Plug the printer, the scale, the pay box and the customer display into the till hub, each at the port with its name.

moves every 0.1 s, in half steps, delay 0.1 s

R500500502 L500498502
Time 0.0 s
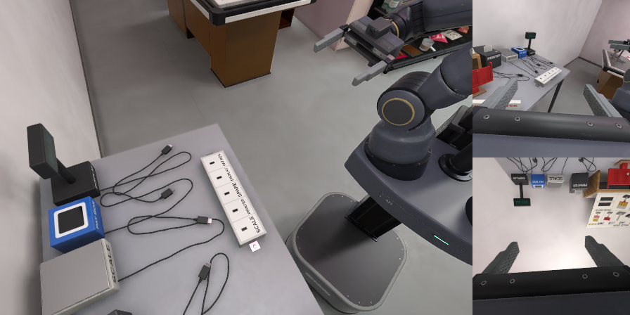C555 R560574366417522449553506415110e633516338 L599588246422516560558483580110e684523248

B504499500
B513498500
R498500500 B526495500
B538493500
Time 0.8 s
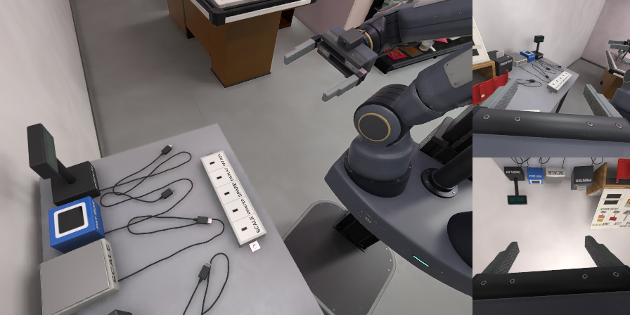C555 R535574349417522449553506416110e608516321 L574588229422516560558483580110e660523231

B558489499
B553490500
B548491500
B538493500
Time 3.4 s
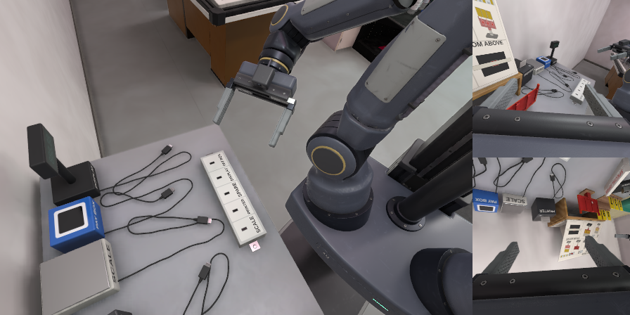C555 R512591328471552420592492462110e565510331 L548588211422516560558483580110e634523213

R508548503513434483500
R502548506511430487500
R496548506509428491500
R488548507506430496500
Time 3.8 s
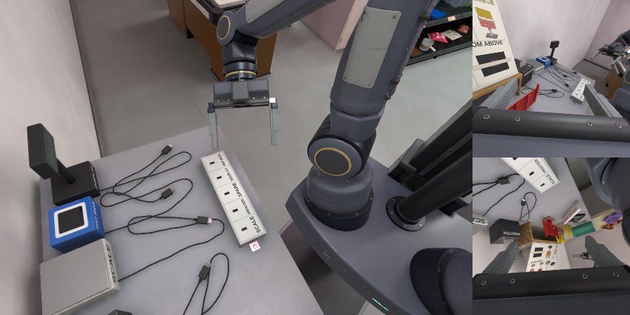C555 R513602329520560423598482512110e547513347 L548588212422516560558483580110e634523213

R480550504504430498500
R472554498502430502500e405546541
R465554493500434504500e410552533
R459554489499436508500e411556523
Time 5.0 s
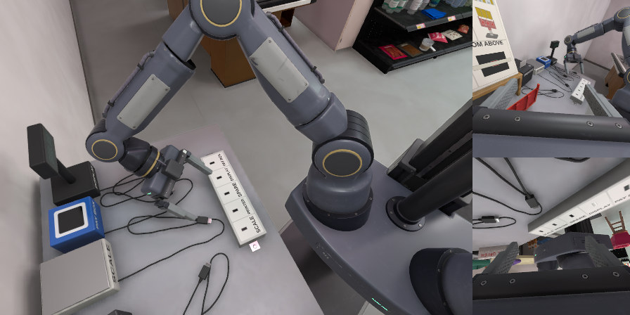C555 R489634315572568488521496598110e497547354 L548588212422516560558483580110e634522213

R484520475494486506500e479526490
R491512483496490504500e485518493
R497506490498494502500
hold
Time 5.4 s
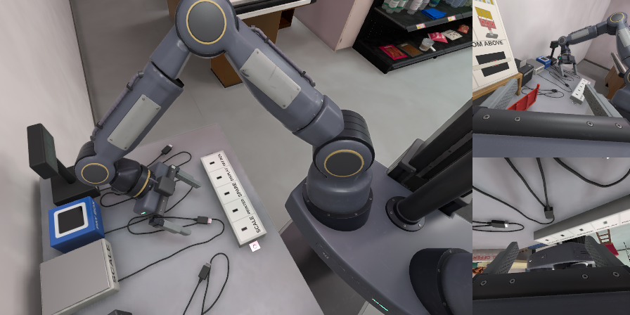C555 R485638310571570493510499599110e494551353 L548588212422516560558483580110e634522213

hold
hold
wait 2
R504496502
hold
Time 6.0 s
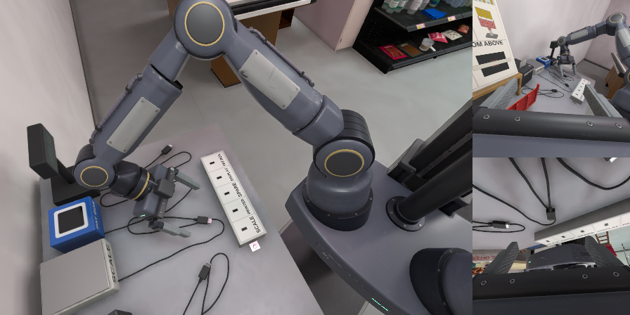C555 R485639310571571493510500599110e494551353 L548588212422516560558483580110e634522213

hold
hold
R502502500500500500460
R504506500498500500460
R504512502498500500460
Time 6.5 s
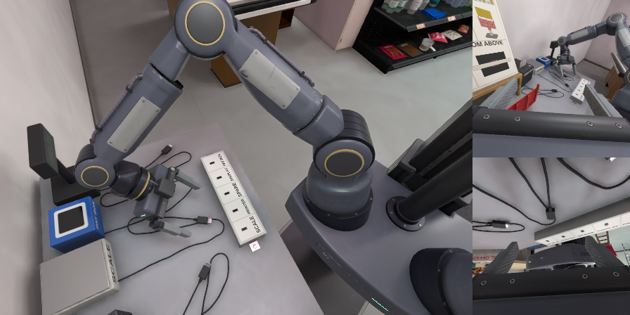C555 R486639310571571493510500599110e494551353 L548588212422516560558483580110e634522213

R504518502
R504522502500500500460
R506522502500500502460
R506522502500500502460
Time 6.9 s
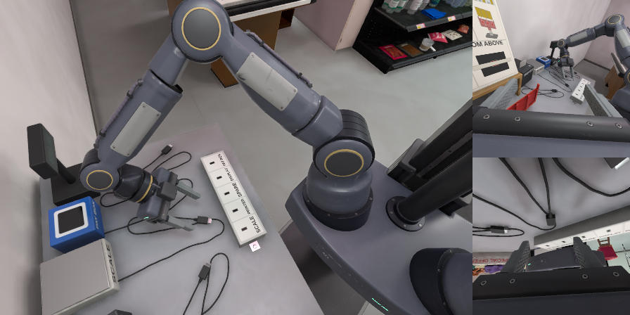C555 R486644310570571493510500599070e493554353 L548588212422516560558483580110e634522213

R506524502500500500460
R506524502500498500460
R506524502500498500474
R510522501
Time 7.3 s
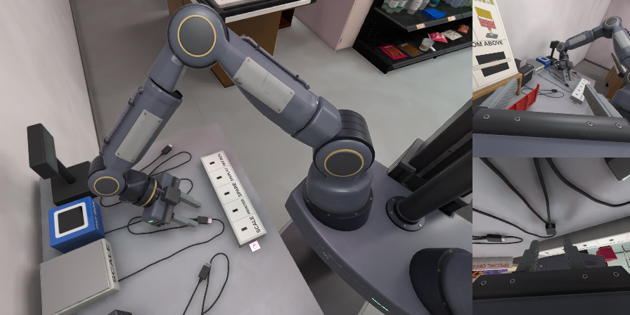C555 R487650310571571493509500600028e491557353 L548588212422516560558483580110e634522213

R512522499
R512520499
R512516499
R510512501
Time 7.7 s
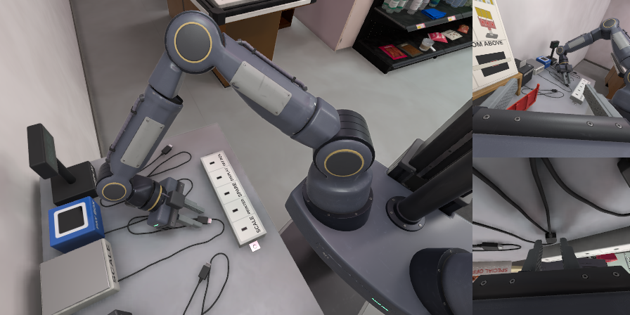C555 R489654310571570493509500600028e490559353 L548588212422516560558483580110e634522213

R508508501
hold
hold
R502498500500500502472
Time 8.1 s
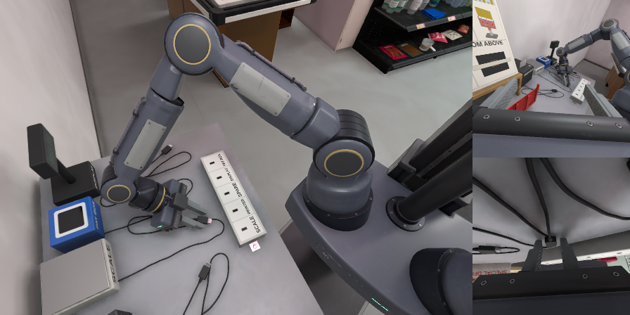C555 R490655310571570493509500600028e489559353 L548588212422516560558483580110e634522213

hold
hold
hold
hold
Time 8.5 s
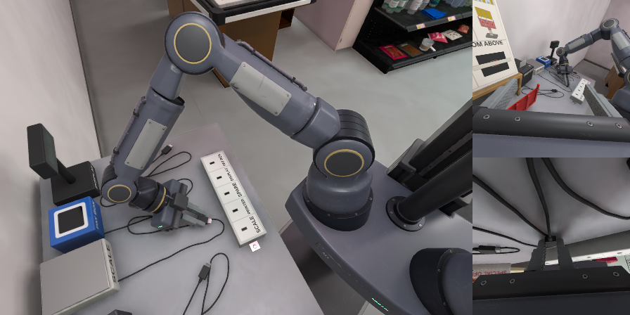C555 R490655310570571493509500600017e490559353 L548588212422516560558483580110e634522213

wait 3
R500492500498498500500
R498482500494494504500
R498476500487488509500
R498472498481480513500e519476517
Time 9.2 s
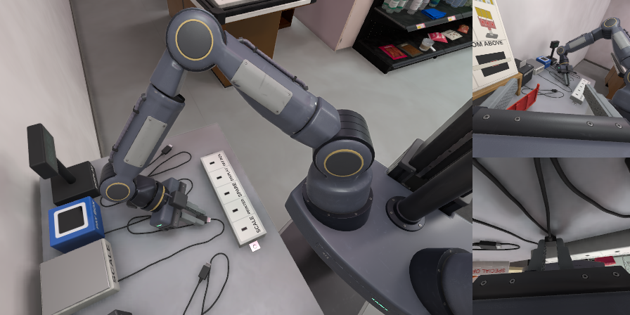C555 R490652310568573493504506600017e491556354 L548588212422516560558483580110e634522213

R498468498477476516500
R498468498475476516500
R500468498477476516500
R500466496477474516500
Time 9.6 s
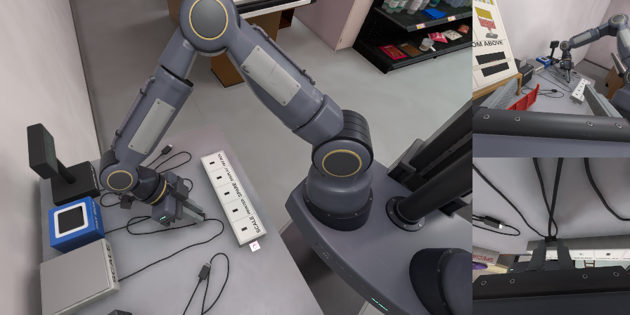C555 R489646310560580491484522596017e497550357 L548588212422516560558483580110e634523213

R502468496477476516500
R504468498475476516500
R508466497475476516500
R510468497475476516500
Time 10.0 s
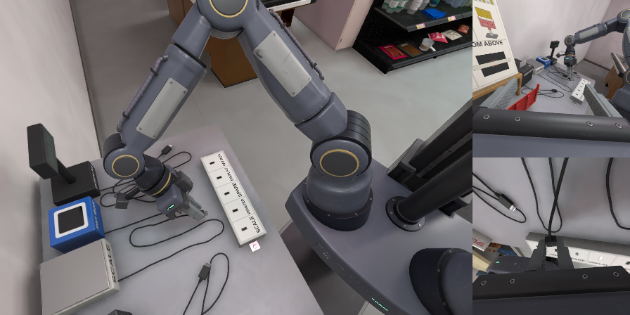C555 R489639309552585487463536586017e504543360 L548588212422516560558483580110e634523213

R514468495475474518500
R516470495477474518500
R520474494477476516500e537474517
R526478494475476516500e539476517
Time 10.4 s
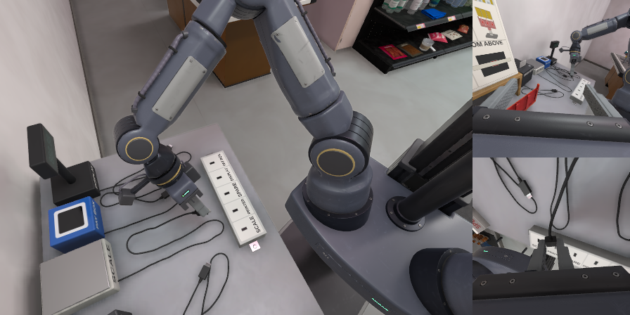C555 R492633307543588481442543569017e513536363 L548588212422516560558483580110e634522213

R530482494475476516500
R530486494477476516500
R530490494477476516500
R532492494475476516500
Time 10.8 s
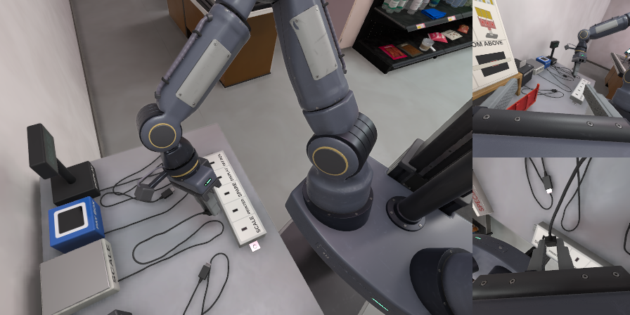C555 R499630306536589472425546548017e522530365 L548588212422516560558483580110e634522213

R534494493475474516500
R534496493475474518500
R532500496475476516500
R532502496475476516500
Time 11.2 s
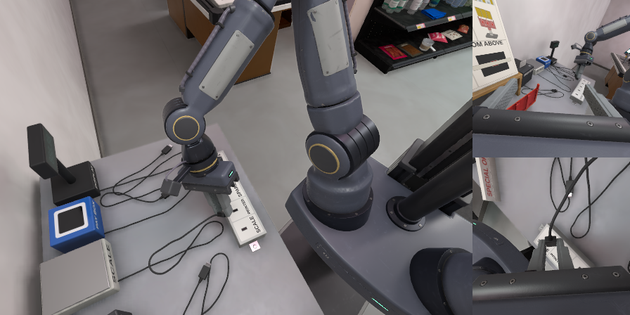C555 R505629304531587462413542524017e530526366 L548588212422516560558483580110e634522213

R530506496475476518500e522504520
R528510498477474518500e515514533
R526512498477474516500e505524542
R524516498475476516500e500532548
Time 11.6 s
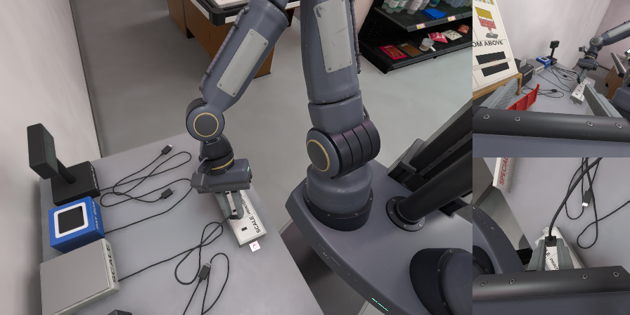C555 R511632303528583453405532500017e533528372 L548588212422516560558483580110e634523213

R522520500475476516500e494540553
R518522501477476518500e492548555
R514524501477474518500
R510526503477474516500
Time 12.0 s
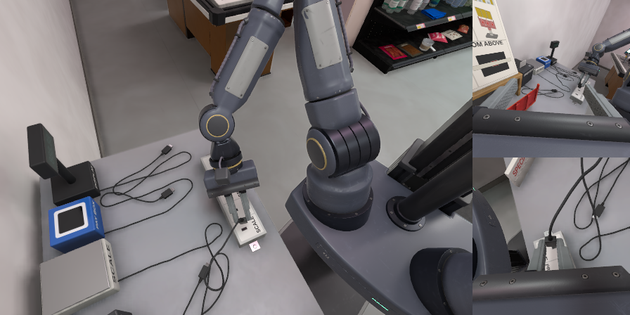C555 R515637303528577443404517477017e532539385 L548588212422516560558483580110e634523213

R508526503477476516500
R506524504479480516500
R506516504485484511500
R504510502490490507500
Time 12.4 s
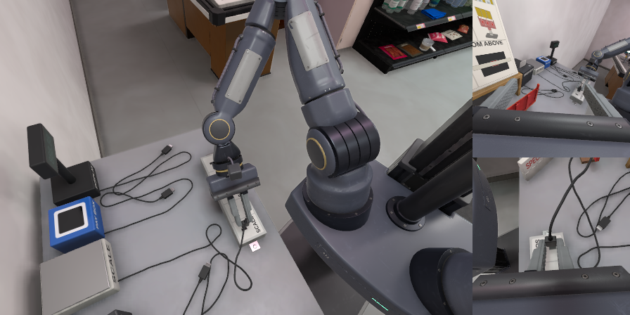C555 R516642304530571436408502460017e530552394 L548588212422516560558483580110e634523213

R502504502
hold
hold
hold
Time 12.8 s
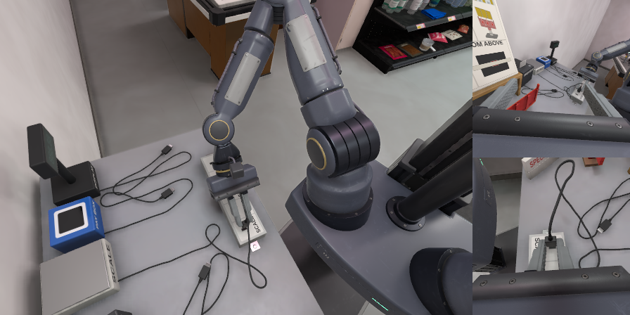C555 R516643304530570435409500459017e530554395 L548588212422516560558483580110e634523213

R502506500500498500500
R502512500
R500514500500500502500
R500512502
